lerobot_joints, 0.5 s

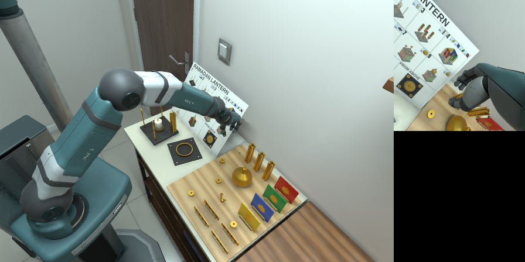R joints -68 41 89 12 0, 288 619 191, 0 0 -100, 37 93 0, 30, tips 15 24 124, 24 70 125, 7 70 125. Torso joints 738. Base. Camera 522 -56 943, -34 59 -73, 85 53 3
{"j1.pos": -68.5, "j2.pos": 41.2, "j3.pos": 89.3, "j4.pos": 12.4, "j5.pos": 0.2, "grip.pos": 32, "thumb_x.pos": 15.3, "thumb_y.pos": 24.4, "thumb_z.pos": 124.1, "index_x.pos": 24.1, "index_y.pos": 69.6, "index_z.pos": 125.4, "middle_x.pos": 6.6, "middle_y.pos": 70.0, "middle_z.pos": 125.3, "t1.pos": 737.9, "forward.pos": 0.0, "left.pos": 0.0, "turn_left.pos": 0.0}

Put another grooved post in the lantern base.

{"j1.pos": -64.3, "j2.pos": 48.1, "j3.pos": 76.0, "j4.pos": 18.9, "j5.pos": 0.0, "grip.pos": 32, "thumb_x.pos": 15.4, "thumb_y.pos": 24.1, "thumb_z.pos": 124.2, "index_x.pos": 24.1, "index_y.pos": 69.7, "index_z.pos": 125.3, "middle_x.pos": 6.5, "middle_y.pos": 69.8, "middle_z.pos": 125.4, "t1.pos": 737.9, "forward.pos": 0.3, "left.pos": 0.0, "turn_left.pos": 0.0}
